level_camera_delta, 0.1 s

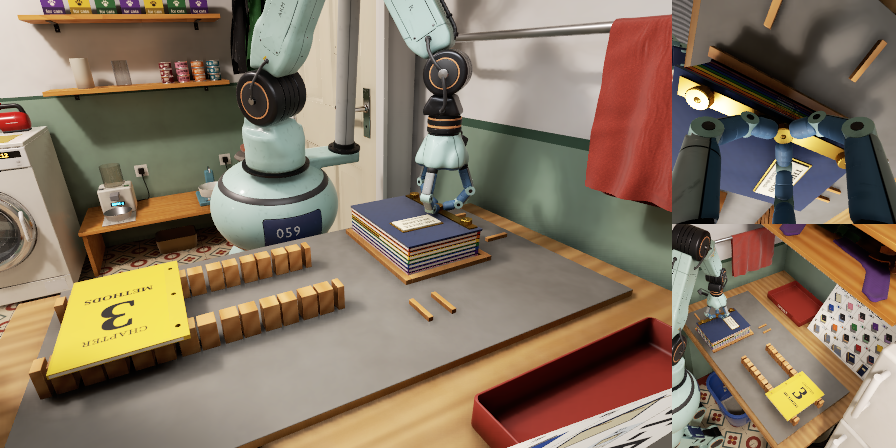R 188 290 716, 0 100 0, 38 0 -93, 14, tips 0 -16 132, 13 7 132, -13 7 132. Base. Camera 363, -2 40 92, 100 4 0

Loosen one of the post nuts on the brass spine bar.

R500500501500444500487t500516488i482485483m521487480 B500500500
